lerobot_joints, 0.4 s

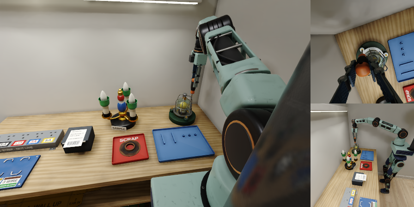R joints 8 68 -23 32 22 81 71, 707 -177 237, 1 0 -100, -100 3 -1, 31. Torso joints 454. Base. Camera -87 187 580, 85 -13 -51, -14 -99 2
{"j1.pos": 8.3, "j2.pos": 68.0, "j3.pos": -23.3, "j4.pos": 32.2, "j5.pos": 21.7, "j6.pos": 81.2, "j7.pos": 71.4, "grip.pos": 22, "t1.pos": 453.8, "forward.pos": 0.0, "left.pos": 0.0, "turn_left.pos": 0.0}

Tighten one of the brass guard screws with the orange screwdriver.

{"j1.pos": 10.6, "j2.pos": 68.2, "j3.pos": -15.8, "j4.pos": 30.5, "j5.pos": 14.9, "j6.pos": 81.5, "j7.pos": 18.8, "grip.pos": 0, "t1.pos": 453.8, "forward.pos": 0.0, "left.pos": 0.0, "turn_left.pos": 0.0}
